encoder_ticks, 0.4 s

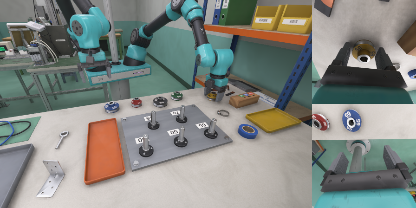R joints -10 28 120 -32 40 36, 540 -225 147, 0 0 -100, 0 -100 0, 94. L joints 1 55 79 -28 48 109, 743 293 19, 1 1 -100, 100 2 1, 67. Camera 1194 -289 380, -75 41 -52, 48 88 0
1936,2363,3414,1689,2506,2452,94,2061,2675,2952,1728,2594,3290,67

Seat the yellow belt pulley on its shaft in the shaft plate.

1936,2363,3414,1690,2506,2452,94,2063,2679,2952,1729,2589,3289,67
